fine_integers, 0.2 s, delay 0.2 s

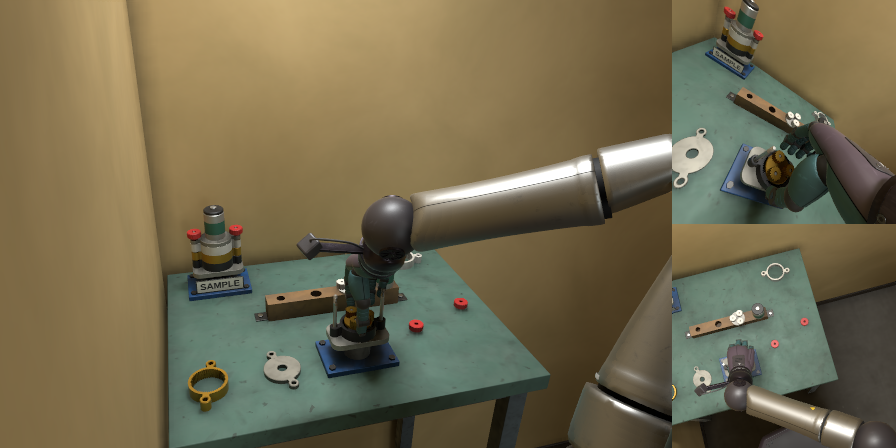R 484 40 85, 0 1 -100, 94 -34 0, 57, tips 15 11 124, 21 83 125, 4 83 125, -12 83 122, -28 87 110. Base. Camera -135 406 585, 80 -42 -43, -45 -89 2
48374,3970,8496,-25693,-18011,-55,5705,1529,1080,12436,2136,8259,12525,375,8311,12526,-1223,8336,12162,-2796,8663,10984,0,0,0

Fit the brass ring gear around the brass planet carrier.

48738,7643,11177,-23879,-20409,41,6419,1533,702,12430,2138,8615,12514,429,8642,12523,-1220,8702,12157,-2775,8917,10857,4,-8,0
